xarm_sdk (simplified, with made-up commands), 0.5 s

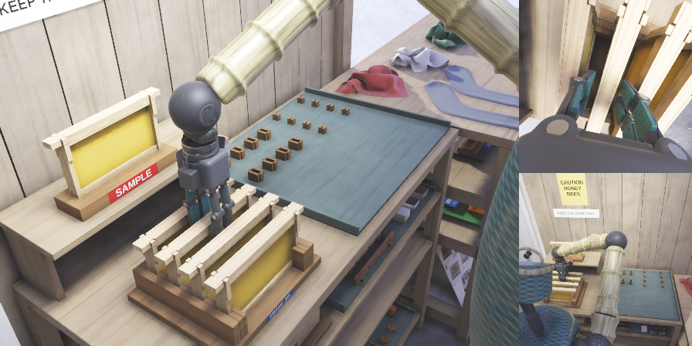R 649 162 1012, 0 -1 -100, -100 -1 0, 45. Base. Camera 83 707 1614, 53 -65 -55, -80 -60 -5
arm.set_servo_cartesian([649.0, 162.1, 1011.8, 180.0, -0.5, -89.5])
arm.set_gripper_position(339)
base.move(0.0, 0.0, 0.0)

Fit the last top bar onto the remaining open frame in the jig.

arm.set_servo_cartesian([648.4, 162.3, 1030.2, 180.0, -0.4, -89.5])
base.move(-0.1, 0.1, 0.0)
